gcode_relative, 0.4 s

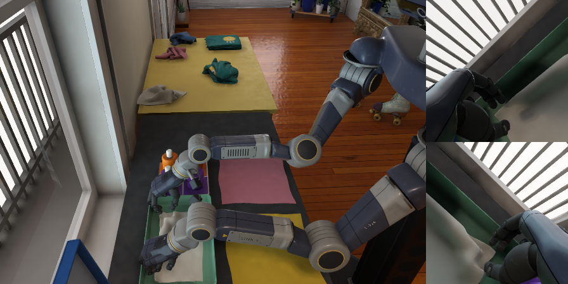R 693 -16 51, 0 0 -100, 99 15 0, 24, tips 15 27 125, 24 66 126, 6 66 125, -10 40 66, -22 39 59. L 692 188 51, 0 0 -100, -99 14 0, 25, tips 15 -27 124, 24 -66 126, 6 -67 125, -10 -40 66, -21 -39 60. Base. Camera 579 713 848, -4 -80 -60, -100 5 0

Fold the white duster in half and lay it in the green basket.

T1 G91 G1 X-24.0 Y-1.0 Z36.9 A0.0 B0.0 C0.0 S24.1
T2 G91 G1 X-24.3 Y0.1 Z37.9 A0.0 B0.0 C0.0 S24.9
